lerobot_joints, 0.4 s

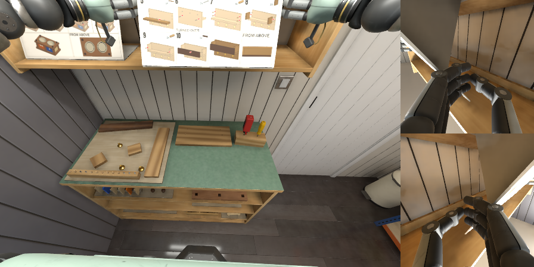R joints 108 63 -85 92 -18 15 9, 733 -227 1590, 73 68 0, -68 73 1, 0, tips 0 -14 143, 23 2 146, 0 0 143, -23 0 145. L joints 107 64 -85 95 -18 13 9, 724 225 1590, 74 -68 0, 68 74 0, 0, tips 0 14 144, 23 -2 146, 0 -1 144, -23 1 144. Torso joints 916. Base. Head 2 47. Camera 137 3 1642, 68 3 -73, 4 -100 0
{"right_j1.pos": 107.6, "right_j2.pos": 63.1, "right_j3.pos": -85.3, "right_j4.pos": 92.3, "right_j5.pos": -17.8, "right_j6.pos": 14.5, "right_j7.pos": 9.2, "right_grip.pos": 0, "right_thumb_x.pos": 0.0, "right_thumb_y.pos": -14.4, "right_thumb_z.pos": 143.3, "right_index_x.pos": 23.0, "right_index_y.pos": 2.3, "right_index_z.pos": 146.1, "right_middle_x.pos": 0.0, "right_middle_y.pos": 0.3, "right_middle_z.pos": 143.5, "right_ring_x.pos": -23.0, "right_ring_y.pos": -0.4, "right_ring_z.pos": 145.0, "left_j1.pos": 107.3, "left_j2.pos": 64.3, "left_j3.pos": -84.5, "left_j4.pos": 94.6, "left_j5.pos": -18.1, "left_j6.pos": 13.3, "left_j7.pos": 9.0, "left_grip.pos": 0, "left_thumb_x.pos": 0.0, "left_thumb_y.pos": 13.7, "left_thumb_z.pos": 143.7, "left_index_x.pos": 23.0, "left_index_y.pos": -2.2, "left_index_z.pos": 146.0, "left_middle_x.pos": 0.0, "left_middle_y.pos": -1.0, "left_middle_z.pos": 144.2, "left_ring_x.pos": -23.0, "left_ring_y.pos": 1.4, "left_ring_z.pos": 144.4, "t1.pos": 915.8, "forward.pos": 0.0, "left.pos": 0.0, "turn_left.pos": 0.0, "pan.pos": 2.3, "tilt.pos": 47.0}

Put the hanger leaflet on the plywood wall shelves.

{"right_j1.pos": 107.1, "right_j2.pos": 52.5, "right_j3.pos": -88.9, "right_j4.pos": 77.1, "right_j5.pos": -14.3, "right_j6.pos": 18.7, "right_j7.pos": 7.1, "right_grip.pos": 4, "right_thumb_x.pos": 0.0, "right_thumb_y.pos": -12.4, "right_thumb_z.pos": 143.0, "right_index_x.pos": 23.0, "right_index_y.pos": 2.9, "right_index_z.pos": 145.6, "right_middle_x.pos": 0.0, "right_middle_y.pos": 9.9, "right_middle_z.pos": 146.5, "right_ring_x.pos": -23.0, "right_ring_y.pos": 2.9, "right_ring_z.pos": 145.6, "left_j1.pos": 107.0, "left_j2.pos": 54.4, "left_j3.pos": -88.3, "left_j4.pos": 79.2, "left_j5.pos": -14.5, "left_j6.pos": 18.1, "left_j7.pos": 6.6, "left_grip.pos": 2, "left_thumb_x.pos": 0.0, "left_thumb_y.pos": 11.9, "left_thumb_z.pos": 143.4, "left_index_x.pos": 23.0, "left_index_y.pos": -2.1, "left_index_z.pos": 146.0, "left_middle_x.pos": 0.0, "left_middle_y.pos": -8.0, "left_middle_z.pos": 147.0, "left_ring_x.pos": -23.0, "left_ring_y.pos": -2.4, "left_ring_z.pos": 146.0, "t1.pos": 914.2, "forward.pos": 0.0, "left.pos": 0.0, "turn_left.pos": 0.0, "pan.pos": 2.2, "tilt.pos": 47.0}
